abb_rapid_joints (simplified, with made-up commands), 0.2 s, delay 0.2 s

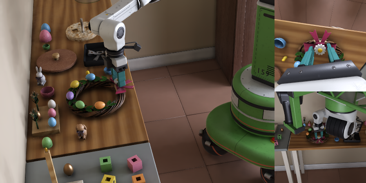R joints -106 -61 93 83 -119 89 -152, 777 -219 77, 0 0 -100, 32 95 0, 45. Torso joints 501. Base. Camera 1746 916 1117, -55 -59 -60, -69 72 -7
MoveAbsJ [-106.2,-60.9,93.0,83.5,-119.3,89.3,-152.1], v10, fine, tool0;
g_MoveTo 44.8;
Set_torso [501.0];
Set_base [0.0,0.0,0.0];

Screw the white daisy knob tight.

MoveAbsJ [-106.3,-60.9,93.0,83.3,-119.3,89.3,-152.4], v10, fine, tool0;
g_MoveTo 28.8;
